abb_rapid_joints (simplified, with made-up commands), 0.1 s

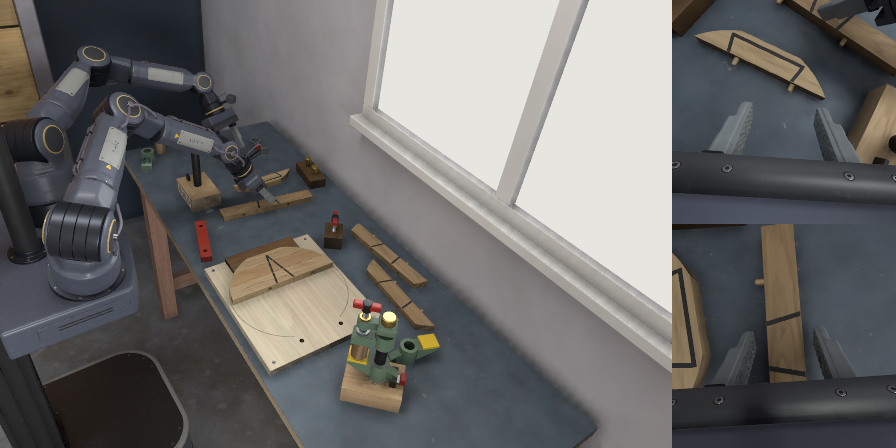R joints -58 92 -60 71 46 24 18, 635 63 56, 57 -8 -82, -13 -99 0, 55. L joints 44 65 54 66 -38 58 -68, 626 264 115, 21 -53 -82, -92 -38 1, 59. Torso joints 585. Base. Camera -51 -1126 1020, 50 61 -61, 81 -58 9
T_ROB_R: MoveAbsJ [-58.4,92.5,-59.6,70.6,46.3,24.2,18.2], v10, fine, tool0;
T_ROB_R: g_MoveTo 55.4;
T_ROB_L: MoveAbsJ [43.7,65.1,54.4,65.6,-38.2,58.4,-67.6], v10, fine, tool0;
T_ROB_L: g_MoveTo 59.3;
Set_torso [585.4];
Set_base [0.0,0.0,0.0];

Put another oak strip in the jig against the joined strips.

T_ROB_R: MoveAbsJ [-57.7,94.0,-59.0,69.9,46.5,23.1,18.7], v60, fine, tool0;
T_ROB_L: MoveAbsJ [43.7,65.1,54.4,65.6,-38.2,58.5,-67.7], v10, fine, tool0;
Set_base [0.0,0.1,0.0];
